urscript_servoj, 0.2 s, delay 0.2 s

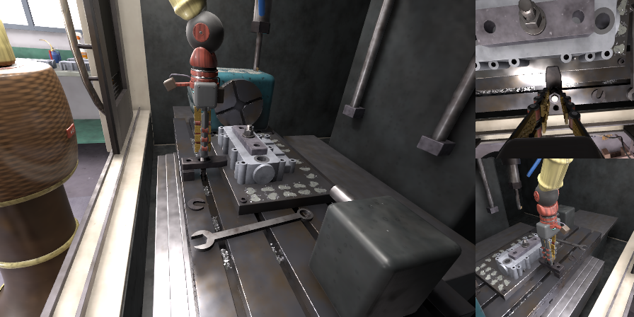R joints 22 29 35 82 0 33 -19, 583 -220 87, 0 0 -100, -4 -100 0, 23. Torso joints 357. Camera 494 -785 359, 29 84 -47, 96 -28 8
servoj([0.3778, 0.5120, 0.6191, 1.4302, -0.0069, 0.5789, -0.3309])
rq_move(210)
set_torso([0.357])

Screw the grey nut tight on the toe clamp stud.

servoj([0.3778, 0.5092, 0.6225, 1.4296, -0.0097, 0.5728, 0.6197])
rq_move(221)
